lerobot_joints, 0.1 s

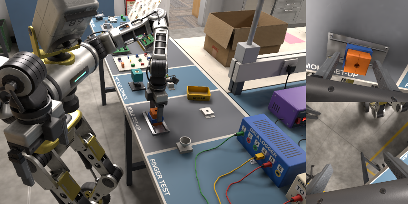R joints 23 134 -1 111 137 -97 14, 268 -380 288, 0 0 -100, 0 100 0, 110. L joints 117 40 -117 121 -77 72 113, 359 137 58, 0 0 -100, 61 -79 0, 72. Torso joints 377. Base. Camera 588 -675 723, -23 78 -59, 95 32 4
{"right_j1.pos": 22.6, "right_j2.pos": 133.7, "right_j3.pos": -1.2, "right_j4.pos": 110.9, "right_j5.pos": 137.2, "right_j6.pos": -96.8, "right_j7.pos": 14.2, "right_grip.pos": 100, "left_j1.pos": 116.6, "left_j2.pos": 39.6, "left_j3.pos": -116.6, "left_j4.pos": 121.5, "left_j5.pos": -76.7, "left_j6.pos": 72.3, "left_j7.pos": 112.9, "left_grip.pos": 65, "t1.pos": 376.7, "forward.pos": 0.0, "left.pos": 0.0, "turn_left.pos": 0.0}

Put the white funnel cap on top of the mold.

{"right_j1.pos": 22.6, "right_j2.pos": 133.7, "right_j3.pos": -1.2, "right_j4.pos": 110.9, "right_j5.pos": 137.2, "right_j6.pos": -96.8, "right_j7.pos": 14.2, "right_grip.pos": 100, "left_j1.pos": 119.7, "left_j2.pos": 38.5, "left_j3.pos": -112.7, "left_j4.pos": 117.5, "left_j5.pos": -70.8, "left_j6.pos": 77.0, "left_j7.pos": 110.2, "left_grip.pos": 65, "t1.pos": 376.7, "forward.pos": -0.1, "left.pos": 0.0, "turn_left.pos": 0.0}
